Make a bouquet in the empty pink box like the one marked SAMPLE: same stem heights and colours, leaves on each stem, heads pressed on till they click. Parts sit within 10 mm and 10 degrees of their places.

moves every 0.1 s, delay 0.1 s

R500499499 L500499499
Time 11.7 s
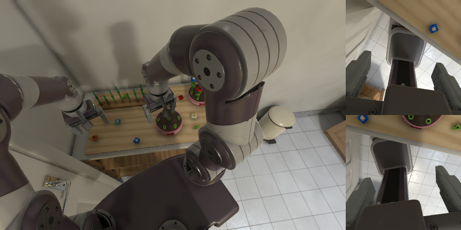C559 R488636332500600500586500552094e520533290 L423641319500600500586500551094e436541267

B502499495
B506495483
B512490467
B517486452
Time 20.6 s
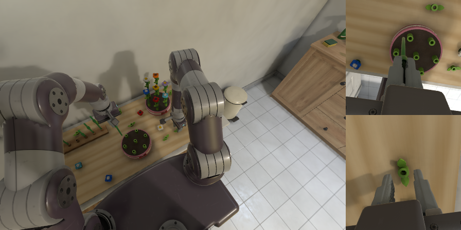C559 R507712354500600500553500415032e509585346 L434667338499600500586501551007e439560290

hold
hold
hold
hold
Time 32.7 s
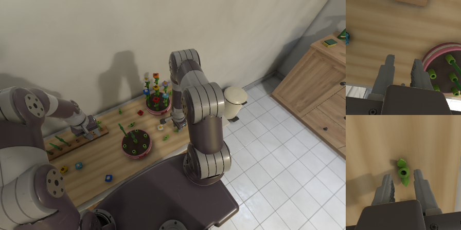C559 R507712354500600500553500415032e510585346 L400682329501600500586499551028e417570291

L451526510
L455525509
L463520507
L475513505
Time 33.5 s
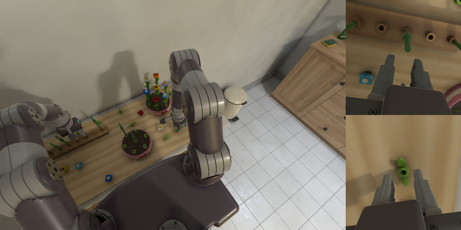C559 R507712354500600500553500415032e510585346 L377694335500600500586500551028e403587294

hold
hold
hold
L501499500
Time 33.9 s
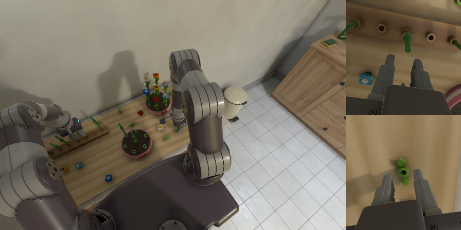C559 R507712354500600500553500415032e510585346 L377695335500600501586500551028e403587294

hold
hold
hold
L498504503
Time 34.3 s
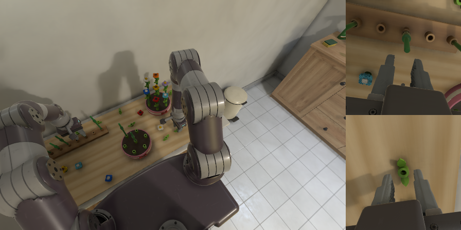C559 R507712354500600500553500415032e510585346 L378695335500600501586500551028e403587294

L495508508
L494510511
L493511511
L494509509
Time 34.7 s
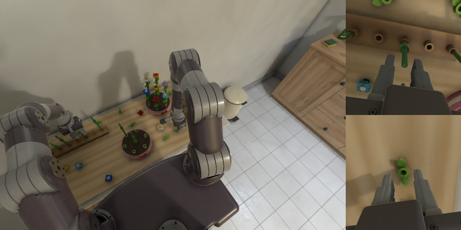C559 R507712354500600500553500415032e510585346 L375699339500600500586500551028e402595296

L495507507
L498504504
L499501502
hold
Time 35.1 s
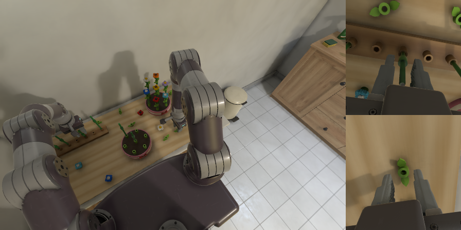C559 R507712354500600500553500415032e510585346 L374701342500600500586500551028e402599297

L500499500
L500499499500500500472
hold
hold
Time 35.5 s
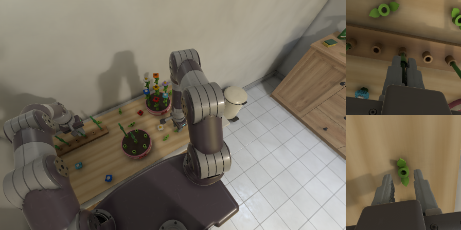C559 R507712354500600500553500415032e510585346 L374701342500600500586500551007e402599297

hold
L501498499
L501493499
L500487499
